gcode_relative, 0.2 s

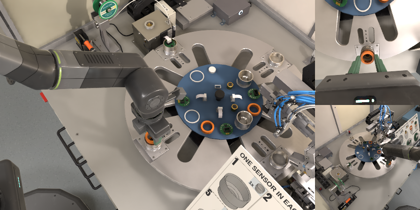R 583 4 62, 0 0 -100, 25 -97 0, 38. Base. Camera 479 -371 877, 16 48 -86, 93 -36 -3

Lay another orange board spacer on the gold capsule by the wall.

G91 G1 X0.2 Y-0.2 Z-4.8 A0.0 B0.0 C0.0 S28.6
